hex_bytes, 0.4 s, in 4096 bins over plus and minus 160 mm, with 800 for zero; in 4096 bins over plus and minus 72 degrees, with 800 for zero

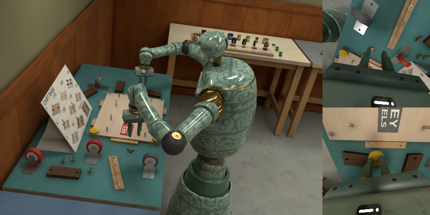R -3 996 1952, -1 100 0, -98 -1 -19, 20. L -18 914 1305, 1 100 0, -95 1 -30, 31. Base. Camera 1073, 6 50 86, 99 -12 0

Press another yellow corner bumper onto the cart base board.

B16438757800800800FFF800800800800800800B84800800800
